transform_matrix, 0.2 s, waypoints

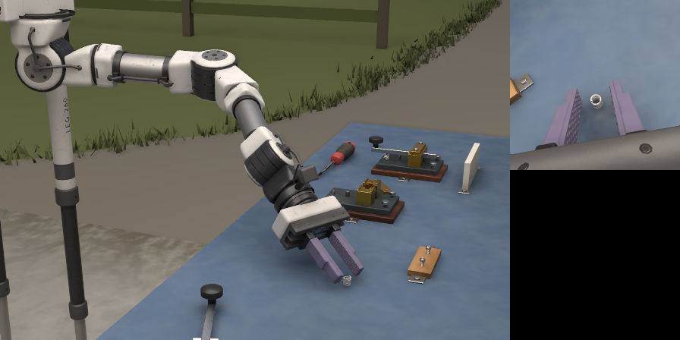R 1007 -199 874, 77 -35 -53, -42 -91 -1, 32. Base. Camera 1394 -1187 1375, -46 83 -31, 88 48 0
matrix: 0.482 -0.416 0.771 1.007 -0.227 -0.909 -0.349 -0.199 0.847 -0.007 -0.532 0.874; gripper: 0.032
base: 0.000 0.000 0.000

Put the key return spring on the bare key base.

matrix: 0.482 -0.415 0.772 1.006 -0.226 -0.910 -0.348 -0.198 0.847 -0.006 -0.532 0.870
